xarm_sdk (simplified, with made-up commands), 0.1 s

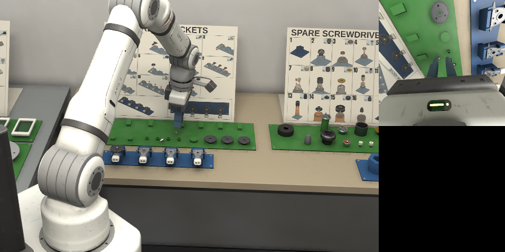R 596 221 54, -1 7 -100, -84 -53 -3, 18. Base. Camera -545 -913 1024, 62 59 -52, 70 -71 2
arm.set_servo_cartesian([596.2, 220.8, 53.6, -178.0, 3.7, -57.6])
arm.set_gripper_position(141)
base.move(0.0, 0.0, 0.0)

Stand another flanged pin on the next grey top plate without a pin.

arm.set_servo_cartesian([595.5, 217.5, 51.2, -178.0, 9.8, -79.6])
base.move(-0.1, 0.0, 0.0)
